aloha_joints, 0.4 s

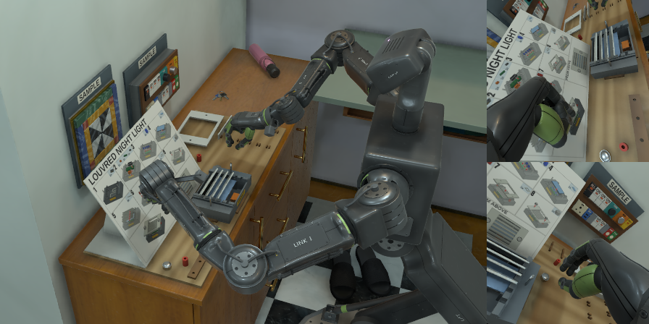R joints 100 53 -114 129 25 -72 99, 499 -189 125, 33 0 -95, 94 -8 33, 9, tips 15 35 124, 24 59 125, 6 58 125, -10 42 64, -22 39 59. L joints 69 38 -52 78 87 -77 -31, 572 176 144, 0 0 -100, -46 89 0, 0, tips 21 -44 80, 18 -46 124, 6 -44 74, -10 -40 66, -23 -39 60. Torso joints 355. Base. Camera 60 1225 1181, 22 -76 -61, -96 -29 2
[1.200, 0.664, -0.907, 1.364, 1.515, -1.350, -0.541, 0.00, 0.021, -0.044, 0.080, 0.018, -0.046, 0.124, 0.006, -0.044, 0.074, -0.010, -0.040, 0.066, -0.023, -0.039, 0.060, 1.738, 0.927, -1.984, 2.248, 0.443, -1.253, 1.731, 0.09, 0.015, 0.035, 0.124, 0.024, 0.059, 0.125, 0.006, 0.058, 0.125, -0.010, 0.042, 0.064, -0.022, 0.039, 0.059, 0.355, 0.000, 0.000, 0.000]

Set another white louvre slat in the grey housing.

[1.199, 0.663, -0.907, 1.362, 1.514, -1.348, -0.543, 0.00, 0.022, -0.045, 0.080, 0.017, -0.048, 0.124, 0.006, -0.043, 0.075, -0.010, -0.040, 0.066, -0.023, -0.039, 0.060, 1.837, 1.091, -2.004, 1.987, 0.837, -0.954, 1.277, 0.09, 0.015, 0.035, 0.124, 0.024, 0.058, 0.125, 0.006, 0.058, 0.125, -0.010, 0.040, 0.066, -0.022, 0.039, 0.059, 0.356, 0.000, 0.000, 0.000]
